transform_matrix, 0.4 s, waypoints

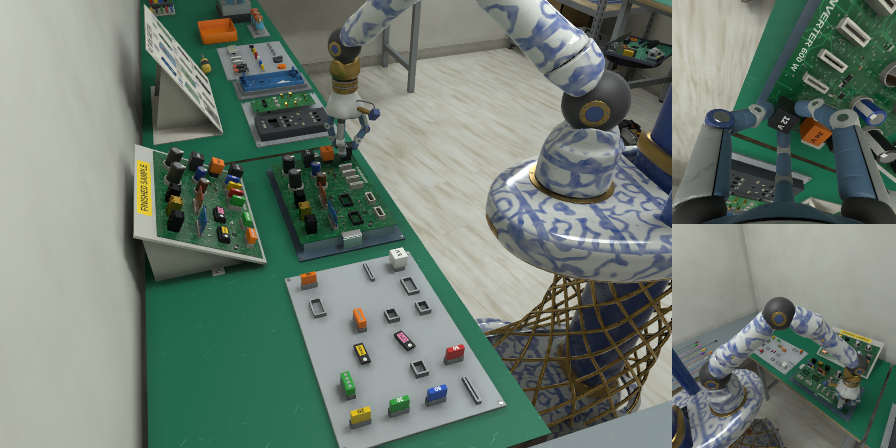R 468 -316 60, 0 0 -100, 99 16 0, 30, tips 0 -22 146, 20 11 147, -22 12 146. Base. Camera 632 792 697, -10 -78 -62, -99 14 -2
matrix: -0.160 0.987 0.005 0.468 0.987 0.160 0.001 -0.316 0.000 0.005 -1.000 0.060; gripper: 0.030; thumb: 0.000 -0.022 0.146; index: 0.020 0.011 0.147; middle: -0.022 0.012 0.146
base: 0.000 0.000 0.000

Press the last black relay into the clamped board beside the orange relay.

matrix: -0.160 0.987 0.004 0.468 0.987 0.160 0.001 -0.317 0.000 0.004 -1.000 0.063; gripper: 0.039; thumb: 0.000 -0.026 0.146; index: 0.023 0.013 0.147; middle: -0.024 0.014 0.146
